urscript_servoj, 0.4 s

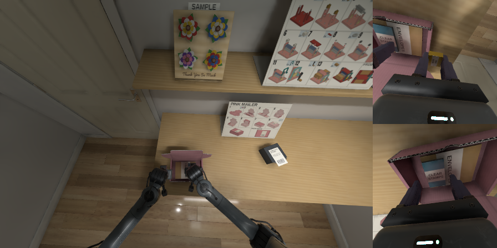R joints -4 13 -49 97 15 -78 35, 323 -41 74, 19 0 -98, 0 100 0, 73. L joints -17 17 -35 113 19 -80 20, 305 126 118, 19 -1 -98, 0 100 -1, 33. Torso joints 733. Base. Head 0 63. Camera 223 0 946, 45 0 -89, 0 -100 0
servoj([-0.0700, 0.2198, -0.8599, 1.6980, 0.2675, -1.3565, 0.6126]) # right
rq_move(57) # right
servoj([-0.2978, 0.2924, -0.6107, 1.9797, 0.3357, -1.4039, 0.3404]) # left
rq_move(166) # left
set_torso([0.733])
set_base([0.000, 0.000, 0.0000])
set_head([0.0011, 1.1007])

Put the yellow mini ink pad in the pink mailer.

servoj([-0.1995, 0.3110, -0.7151, 1.9184, 0.2333, -1.4251, 0.5322]) # right
servoj([-0.1426, 0.2613, -0.8003, 1.8490, 0.4003, -1.4148, 0.4401]) # left
rq_move(193) # left
